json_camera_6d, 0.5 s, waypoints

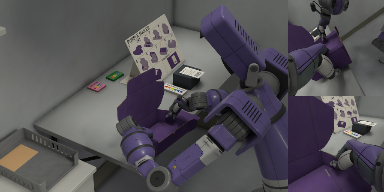R 119 96 2122, -56 70 44, -1 -54 84, 0, tips 24 42 123, 19 53 126, 4 51 124, -12 47 120. L 10 229 1916, 4 81 58, -53 51 -68, 10, tips 15 -34 122, 21 -58 121, 4 -61 121, -12 -64 121. Base. Camera 1273, 0 -84 -54
{"right": {"position": [0.119, 0.096, 2.122], "rotation": [-0.829, -0.469, -0.305, -0.008, -0.536, 0.844], "gripper": 0.000, "thumb": [0.024, 0.042, 0.123], "index": [0.019, 0.053, 0.126], "middle": [0.004, 0.051, 0.124], "ring": [-0.012, 0.047, 0.120]}, "left": {"position": [0.010, 0.229, 1.916], "rotation": [0.849, 0.281, -0.448, -0.528, 0.510, -0.679], "gripper": 0.010, "thumb": [0.015, -0.034, 0.122], "index": [0.021, -0.058, 0.121], "middle": [0.004, -0.061, 0.121], "ring": [-0.012, -0.064, 0.121]}, "base": [0.000, 0.000, 0.000]}

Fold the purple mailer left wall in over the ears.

{"right": {"position": [0.118, 0.097, 2.123], "rotation": [-0.831, -0.467, -0.301, -0.004, -0.536, 0.844], "gripper": 0.000, "thumb": [0.021, 0.073, 0.106], "index": [0.019, 0.033, 0.116], "middle": [0.005, 0.043, 0.120], "ring": [-0.012, 0.044, 0.119]}, "left": {"position": [0.009, 0.237, 1.920], "rotation": [0.849, 0.282, -0.447, -0.527, 0.509, -0.680], "gripper": 0.013, "thumb": [0.015, -0.034, 0.122], "index": [0.021, -0.062, 0.123], "middle": [0.004, -0.064, 0.123], "ring": [-0.012, -0.064, 0.121]}, "base": [0.000, 0.000, 0.000]}
